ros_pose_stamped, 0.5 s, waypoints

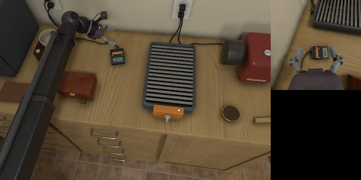R 206 982 131, 77 20 -61, 25 -97 0, 70. Camera 407 356 852, -9 46 -88, 99 14 -3
pose: {position: {x: 0.2055, y: 0.9825, z: 0.1308}, orientation: {x: -0.890, y: -0.116, z: -0.437, w: 0.056}}
gripper: {position: 0.0699}

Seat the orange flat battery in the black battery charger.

finished: true
